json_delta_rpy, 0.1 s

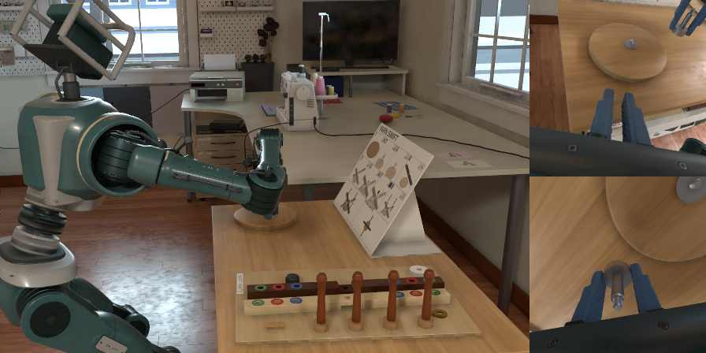R 500 -150 68, 0 -2 -100, 89 45 -1, 31. L 460 126 87, 50 -69 -52, -80 -59 1, 12. Base. Camera -391 -1362 625, 56 78 -29, 81 -59 -1

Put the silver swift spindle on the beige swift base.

{"right": {"position": {"x": 14.1, "y": 18.5, "z": 0.5}, "rotation": {"roll": 0.0, "pitch": 0.1, "yaw": 1.3}, "grip": 0.00}}
